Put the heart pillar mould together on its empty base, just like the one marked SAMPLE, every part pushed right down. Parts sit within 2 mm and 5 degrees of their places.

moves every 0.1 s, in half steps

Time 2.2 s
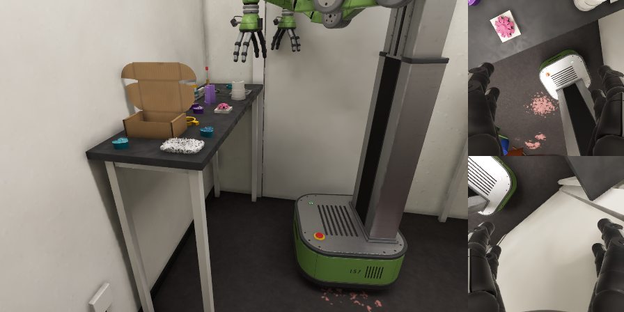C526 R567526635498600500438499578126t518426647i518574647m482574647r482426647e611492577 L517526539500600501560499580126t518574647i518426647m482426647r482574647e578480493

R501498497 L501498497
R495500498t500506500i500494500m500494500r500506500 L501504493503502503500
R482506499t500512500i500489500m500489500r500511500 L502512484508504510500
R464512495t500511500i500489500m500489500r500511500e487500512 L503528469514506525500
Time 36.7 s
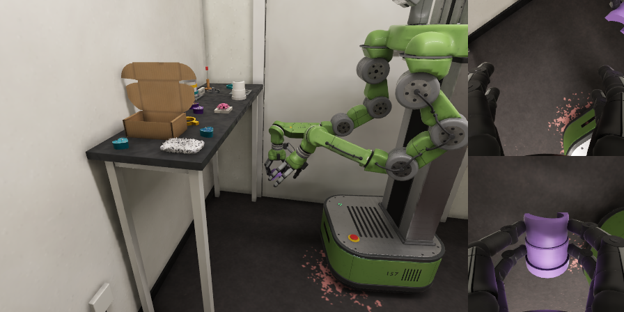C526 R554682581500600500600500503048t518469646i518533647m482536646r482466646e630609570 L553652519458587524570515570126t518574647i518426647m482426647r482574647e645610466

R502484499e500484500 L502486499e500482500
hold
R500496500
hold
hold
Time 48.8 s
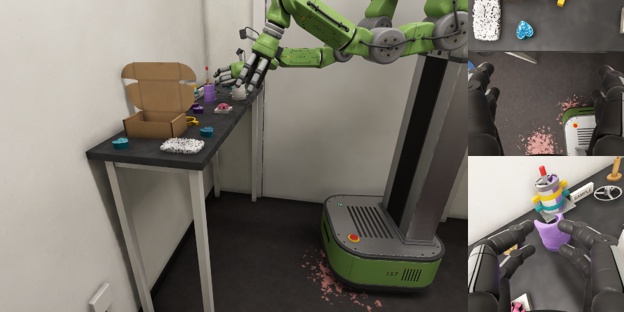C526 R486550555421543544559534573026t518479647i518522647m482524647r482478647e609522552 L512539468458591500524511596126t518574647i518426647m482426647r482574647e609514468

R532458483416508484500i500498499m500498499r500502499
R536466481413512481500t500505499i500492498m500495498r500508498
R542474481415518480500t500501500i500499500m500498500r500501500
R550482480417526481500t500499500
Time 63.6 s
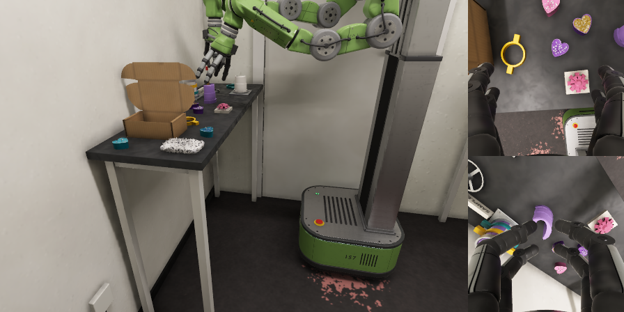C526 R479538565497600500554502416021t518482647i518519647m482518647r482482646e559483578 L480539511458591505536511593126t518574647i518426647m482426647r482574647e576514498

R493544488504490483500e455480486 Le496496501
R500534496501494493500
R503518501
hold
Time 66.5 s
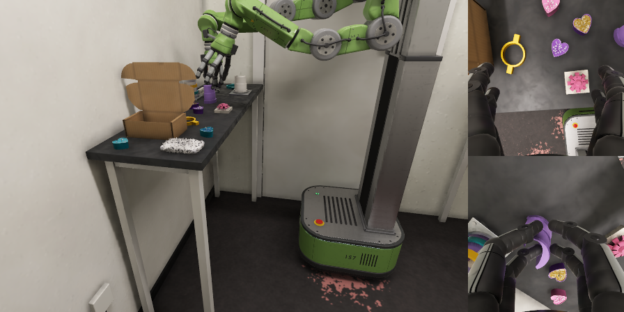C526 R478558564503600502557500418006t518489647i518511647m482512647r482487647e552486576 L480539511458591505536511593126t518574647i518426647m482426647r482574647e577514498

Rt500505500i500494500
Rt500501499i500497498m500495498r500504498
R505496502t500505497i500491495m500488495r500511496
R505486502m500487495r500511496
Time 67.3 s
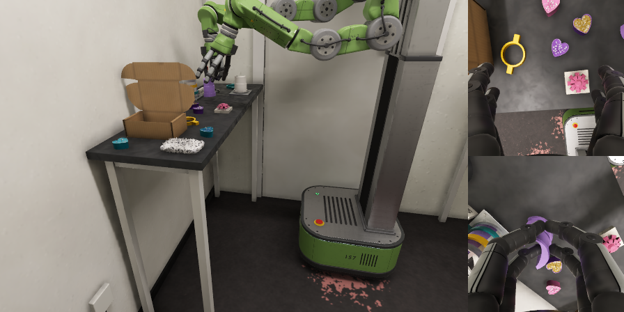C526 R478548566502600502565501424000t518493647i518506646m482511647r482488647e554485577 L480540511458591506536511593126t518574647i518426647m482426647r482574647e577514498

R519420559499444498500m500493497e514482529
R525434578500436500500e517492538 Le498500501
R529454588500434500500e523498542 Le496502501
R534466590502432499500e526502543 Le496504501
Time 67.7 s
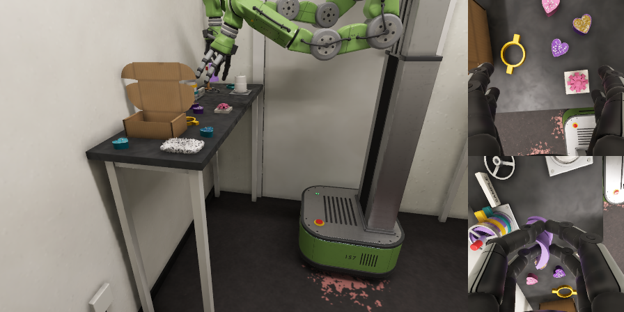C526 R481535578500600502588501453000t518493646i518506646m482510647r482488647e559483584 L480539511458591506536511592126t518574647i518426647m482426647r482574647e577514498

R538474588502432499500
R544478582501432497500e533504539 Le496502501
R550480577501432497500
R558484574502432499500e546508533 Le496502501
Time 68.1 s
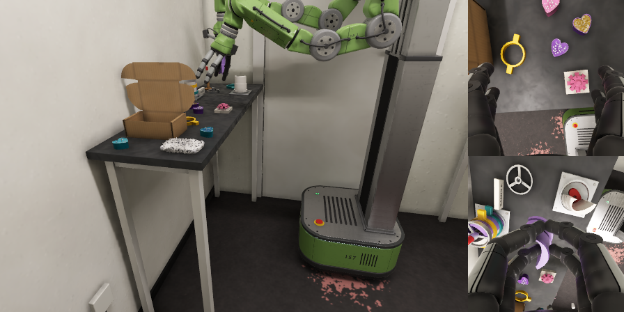C526 R490530597499600503600501507000t518493646i518506646m482510647r482488647e567485592 L480540511458591506536511592126t518574647i518426647m482426647r482574647e576515498

R564492573502432499500e549512532 Le496504501
R565504575501432497500
R561518577501432497500e545522532
R553542567499434498500
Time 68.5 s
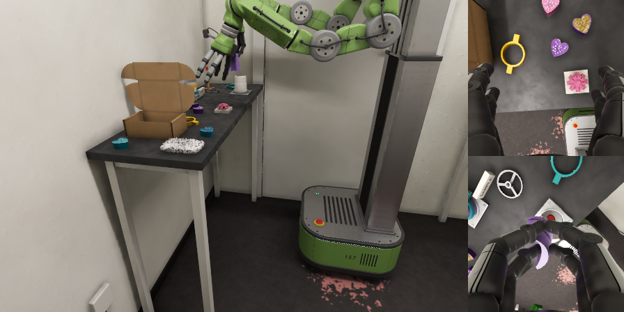C526 R503530612497600502585501553000t518493646i518506646m482510647r482488647e578489599 L480539511458591506536511592126t518574647i518426647m482426647r482574647e576515498

R544564551499438498500 Le500492500
R526574517502448499500
R510578487502460499500
R501560476500476500500
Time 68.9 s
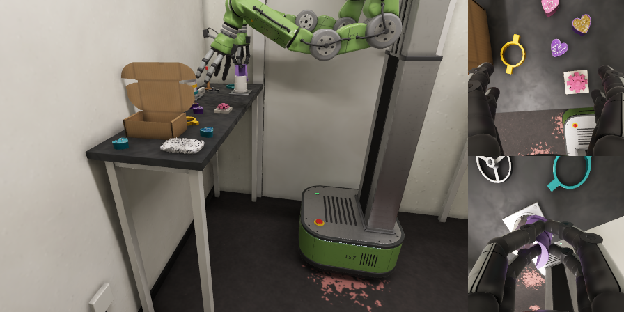C526 R508543618497600501561501579000t518493646i518506646m482510647r482488647e584497600 L480539511458591505536511592126t518574647i518426647m482426647r482574647e576514498

R498534479500490500500
R499516487
hold
hold
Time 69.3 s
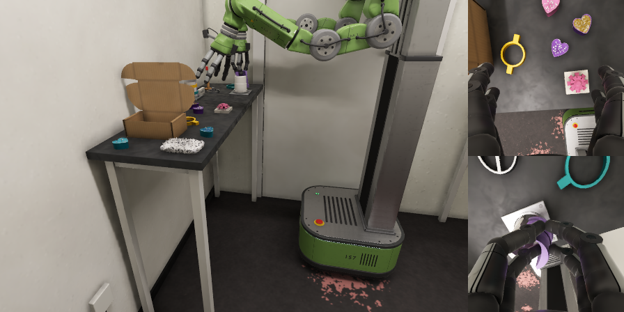C526 R507551614497600501555501584000t518493646i518506646m482510647r482488647e584500599 L480540511458591505536511592126t518574647i518426647m482426647r482574647e576514498

hold
hold
hold
R501498497
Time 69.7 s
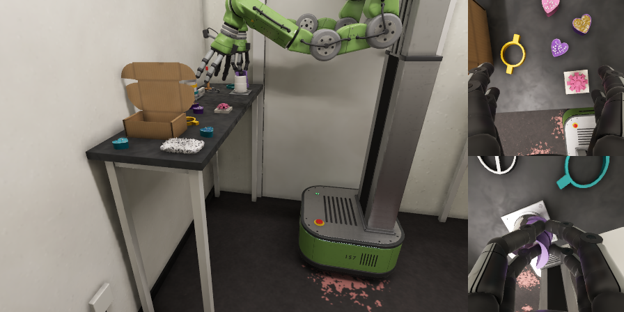C526 R508550615497600501555501584000t518493646i518506646m482510647r482488647e585500599 L480539511458591505536511592126t518574647i518426647m482426647r482574647e576514498

hold
hold
hold
hold
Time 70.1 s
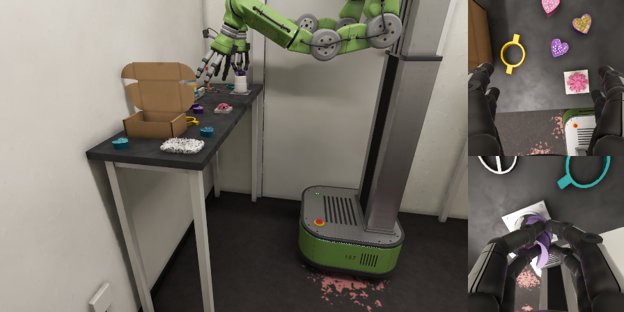C526 R507550614497600501555501583000t518493646i518506646m482510647r482488647e584500599 L480539511458591505536511592126t518574647i518426647m482426647r482574647e576514498

hold
hold
hold
hold
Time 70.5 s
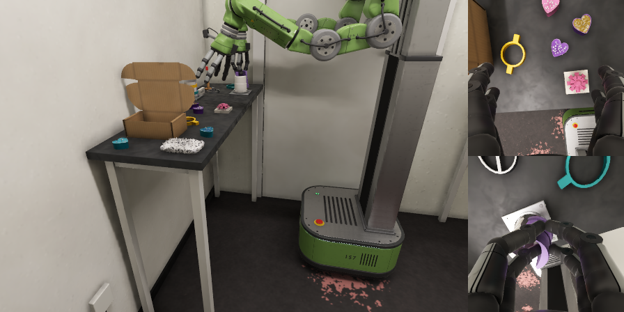C526 R507550614497600501555501583000t518493646i518506646m482510647r482488647e584500599 L480539511458591505536511592126t518574647i518426647m482426647r482574647e576514498

R501502497497502503500
R501506493495506504500
R503512490495508504500
R501512491495508504500
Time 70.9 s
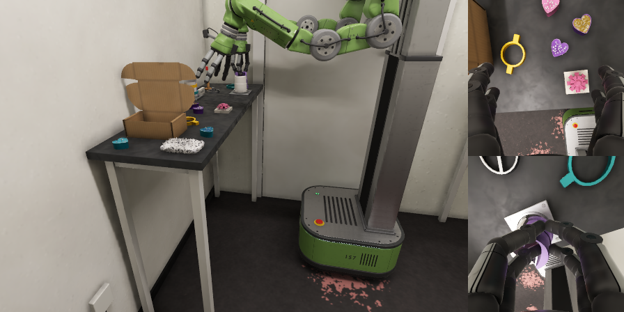C526 R507552613495600499558504581000t518493646i518506646m482510647r482488647e585502599 L480539511458591505536511592126t518574647i518426647m482426647r482574647e576514498

R501514493497504503500
R501512497
R502512499
R502508499
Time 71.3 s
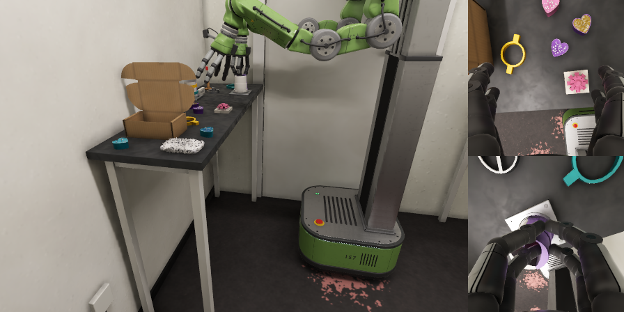C526 R507555612494600498559506580000t518493646i518506646m482510647r482488647e586504599 L480539511458591505536511592126t518574647i518426647m482426647r482574647e576514498

hold
hold
hold
R503496501
R503490501
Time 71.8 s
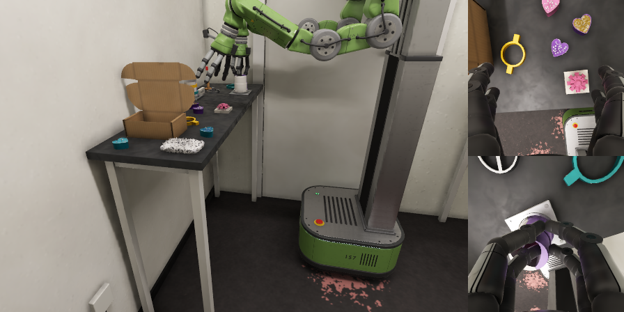C526 R507555612494600497559506580000t518493646i518506646m482510647r482488647e586504599 L480539511458591505536511592126t518574647i518426647m482426647r482574647e576514498

R502482499
R502478499
R502480499
R502486499
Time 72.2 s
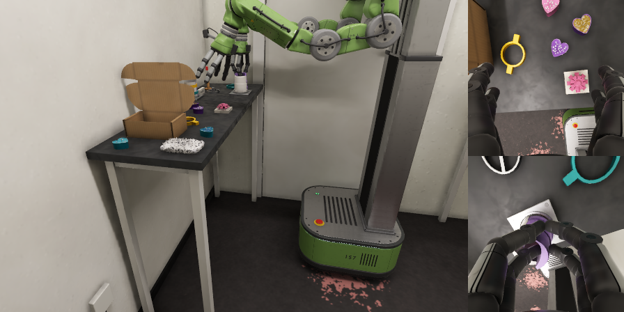C526 R507552612493600498559506580000t518493646i518506646m482510647r482488647e586503599 L480539511458591505536511592126t518574647i518426647m482426647r482574647e576514498

hold
hold
hold
R503502503504500505500
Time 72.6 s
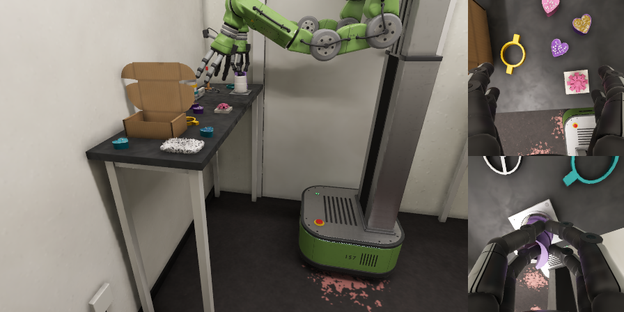C526 R507551612493600498559506580000t518493646i518506646m482510647r482488647e586502599 L480539511458591505536511592126t518574647i518426647m482426647r482574647e576514498

R503504503506502510500
R503510501506502509500
R502514499
R502514499
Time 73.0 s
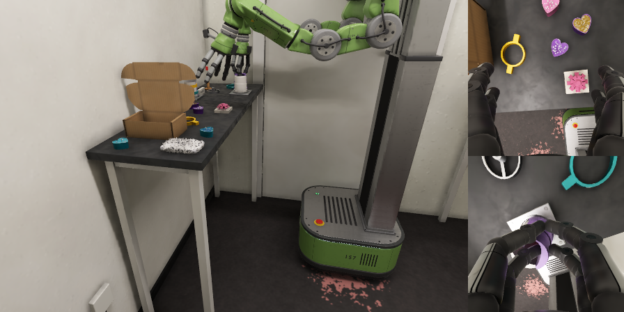C526 R507553613489599501560506580000t518493646i518506646m482510647r482488647e589506598 L480539511458591505536511592126t518574647i518426647m482426647r482574647e576514498

R502510499
hold
Rr500507498
hold
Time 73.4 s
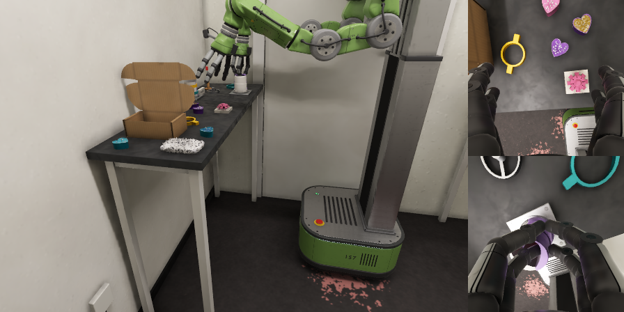C526 R507554612488599501560506580000t518493646i518506646m482510646r482487647e589506598 L480539511458591505536511592126t518574647i518426647m482426647r482574647e576514498

hold
R501502504
R500502504
R499502503
R501502502
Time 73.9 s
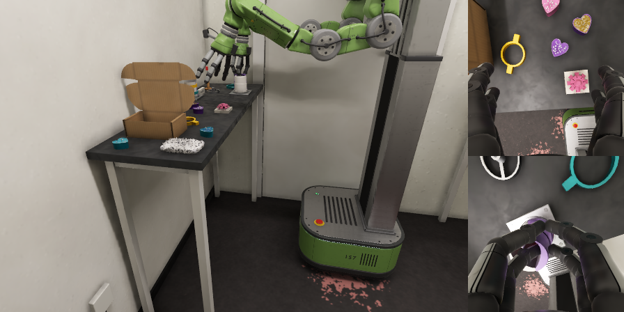C526 R506554613489599501560506580000t518493646i518506646m482510646r482487647e588506598 L480539511458591505536511592126t518574647i518426647m482426647r482574647e576514498

hold
hold
R503500501t500501500i500498499m500495499r500506498
R503498501t500496500i500504499m500501499r500501498
Rt500491500i500510500m500507500r500496499
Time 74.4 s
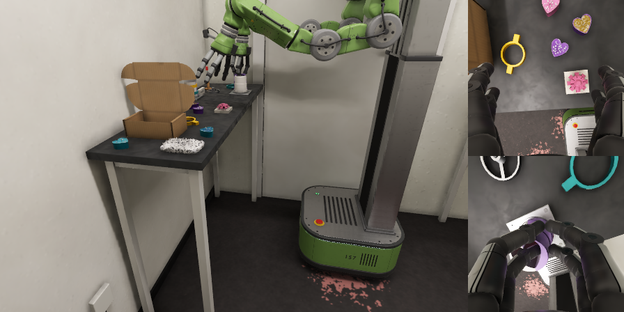C526 R506554613489599501560506580000t518492646i518507646m482510647r482487647e588506598 L480539511458591505536511592126t518574647i518426647m482426647r482574647e576514498

Rt500490500i500512501m500508500r500495500
Rm500508500r500495500
Rm500504500
Rr500498500
hold
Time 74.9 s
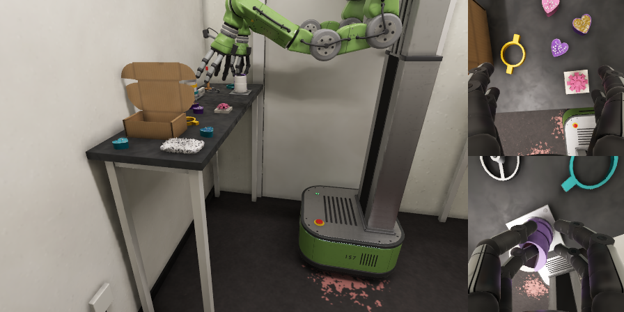C526 R506554613489599501560506580020t518482646i518518647m482519646r482482646e588506598 L480539511458591505536511592126t518574647i518426647m482426647r482574647e576514498

hold
Rr500499501
hold
Rr500499501
Rr500499500
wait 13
Rr500500499
Rr500500499
Rr500500501
R502498499r500500501
hold
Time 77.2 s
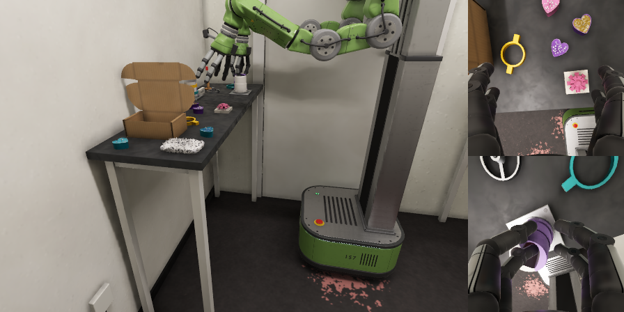C526 R506554613489599501560506580021t518482646i518518647m482519646r482482647e588506598 L480539511458591505536511592126t518574647i518426647m482426647r482574647e576514498

hold
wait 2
R501498497501498497500
R500498496502494495500
R500498494504492494500
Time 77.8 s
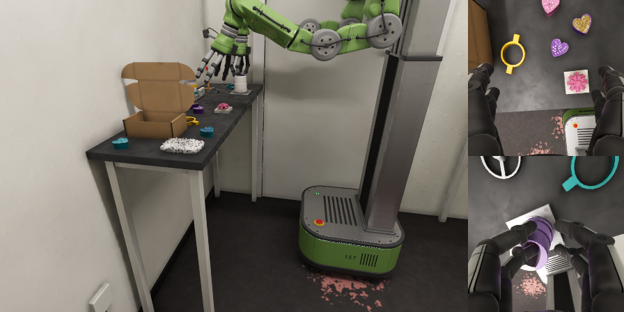C526 R506554613491600502558504582021t518482646i518518647m482519646r482482647e587505598 L480539511458591505536511592126t518574647i518426647m482426647r482574647e576514498

R500500494506492493500
R500498496506492493500
R501498497504494494500
hold
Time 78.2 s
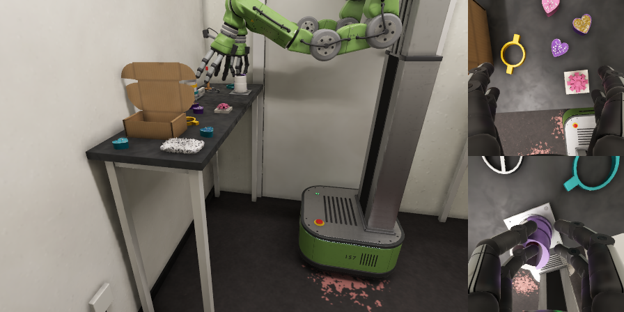C526 R506554612495600505554498584021t518482646i518518647m482519646r482482647e585503597 L480539511458591505536511592126t518574647i518426647m482426647r482574647e576514498

hold
Rt500502500i500497500m500498500r500503500
Rt500504500i500495500m500496500r500506500
Rt500504500i500494500m500496500
Rt500504500i500494499m500496500r500506499
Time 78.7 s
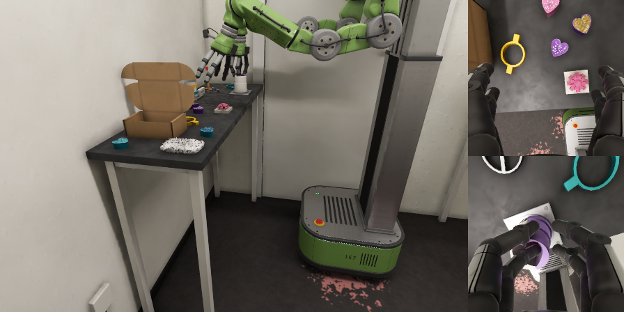C526 R506554612495600505554498584013t518485646i518514647m482516646r482486647e585503597 L480539511458591505536511592126t518574647i518426647m482426647r482574647e576514498

Rt500504500i500494499m500496500r500506499
Rt500504500i500495500m500496500r500505500
Rt500504500i500496500m500495500r500500501
Rt500504500i500496500m500501500r500499500
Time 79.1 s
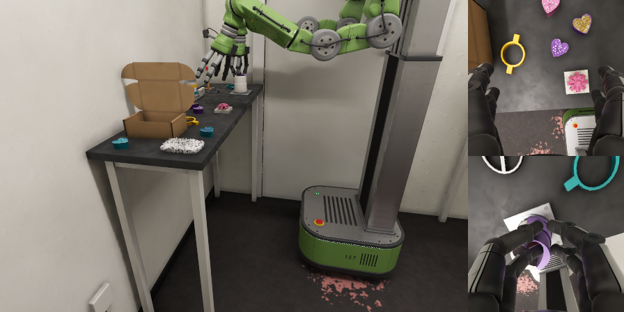C526 R506554612495600505554498584002t518490646i518508647m482513647r482489647e585503597 L480539511458591505536511592126t518574647i518426647m482426647r482574647e576514498

Rt500504500i500496500m500501499
Rt500504500
Rt500502499i500497498m500494498r500506498
Ri500495497m500493498r500508497
Rr500507498
Ri500496498
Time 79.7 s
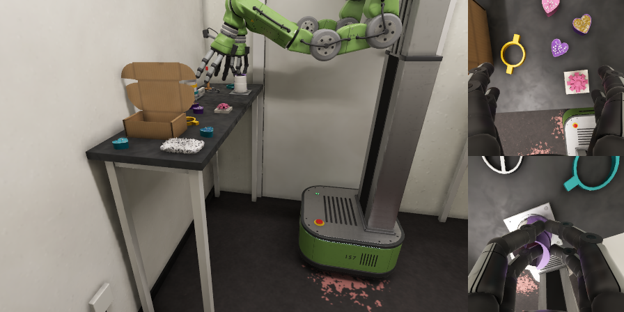C526 R506554612495600505554498584000t518492646i518505646m482512646r482490647e585503597 L480539511458591505536511592126t518574647i518426647m482426647r482574647e576514498

Rt500502499r500506498
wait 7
R502496499497500499500
R502494499497500497500
R501494502496500495500
R501496502494500496500
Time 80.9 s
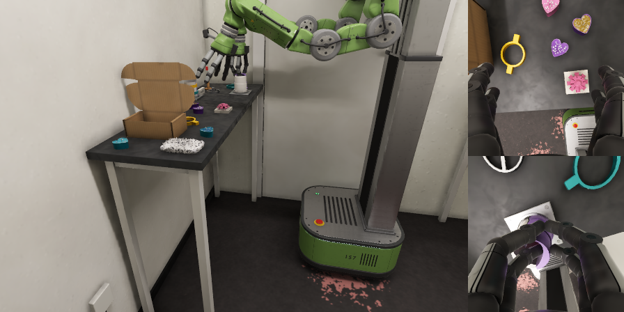C526 R506553612497600503553499584000t518492646i518505646m482512646r482490647e583501598 L480539511458591505536511592126t518574647i518426647m482426647r482574647e576514498

hold
R503498501497502499500
R504498500
hold
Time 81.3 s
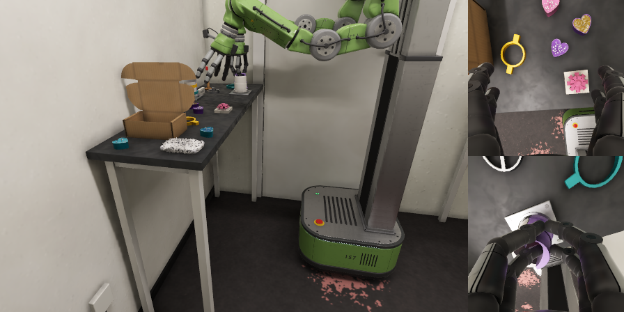C526 R506553612499600501554500584000t518492646i518505646m482512646r482490647e582501598 L480539511458591505536511592126t518574647i518426647m482426647r482574647e576514498

hold
hold
hold
hold
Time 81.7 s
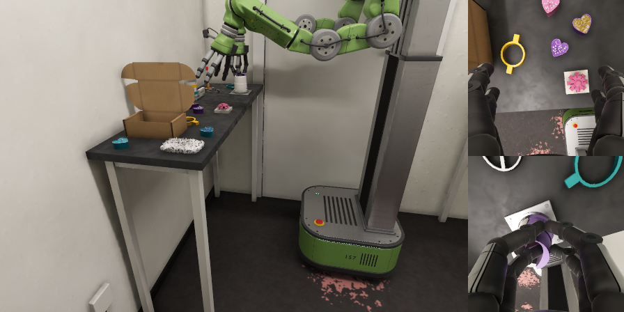C526 R506553612499600501554500584000t518492646i518505646m482512646r482490647e582501598 L480539511458591505536511592126t518574647i518426647m482426647r482574647e576514498

R503500501497500499500
R503500501496500500500
R503500501494498500500
R504498500492498501500
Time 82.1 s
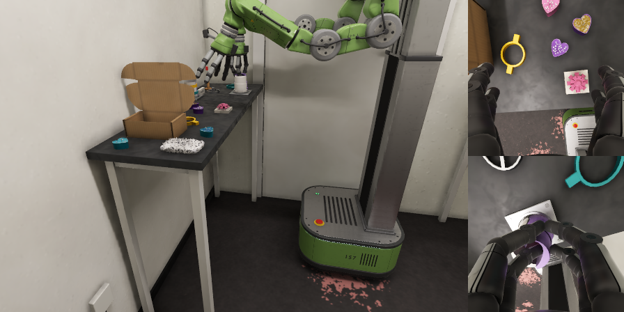C526 R506554612499600499554502584000t518492646i518505646m482512646r482490647e582501599 L480539511458591505536511592126t518574647i518426647m482426647r482574647e576514498

R504502500
R503504501
R502506499
R502506499
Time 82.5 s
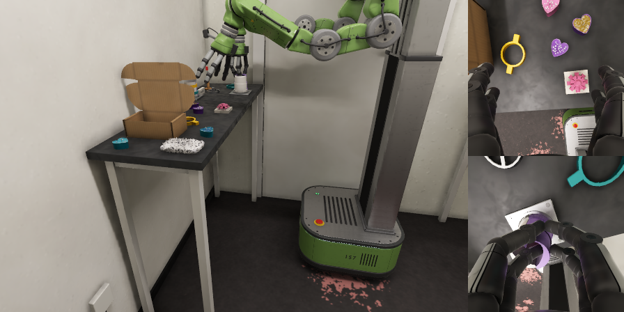C526 R506555612499600496554504584000t518492646i518505646m482512646r482490647e582501600 L480539511458591505536511592126t518574647i518426647m482426647r482574647e576514498

R504506500
R504504500
hold
R502502499
